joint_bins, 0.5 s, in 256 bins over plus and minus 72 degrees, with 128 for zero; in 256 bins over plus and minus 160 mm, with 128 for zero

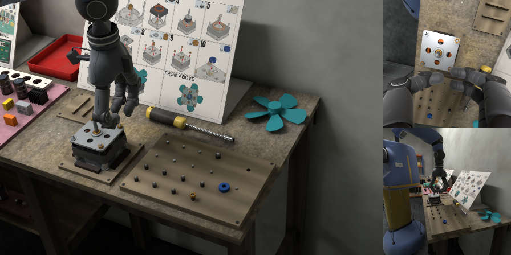R joints 115 19 -111 113 -70 17 116, 663 10 90, 0 0 -100, 40 91 0, 11, tips 0 -18 159, 15 16 160, -15 16 160. Torso joints 574. Camera 787 -917 766, 2 79 -62, 99 -9 -7

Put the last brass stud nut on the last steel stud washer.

133 132 117 124 135 131 52 19 128 128 128 128 128 128 128 128 128 127
